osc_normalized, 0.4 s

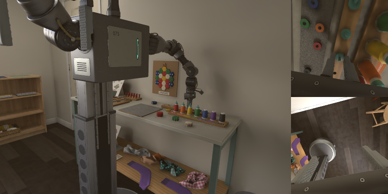R 426 -467 1250, 0 0 -100, 0 -100 0, 110. L 167 673 845, 0 0 -100, 0 -100 0, 21. Base. Camera 721 -604 1226, -60 77 -22, 79 62 2

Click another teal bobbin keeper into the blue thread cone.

[0.000, 0.000, 0.000, 0.000, 0.000, 0.000, -1.00, -0.004, 0.000, -0.001, 0.000, 0.000, 0.000, 1.00, 0.000, 0.000, 0.000]
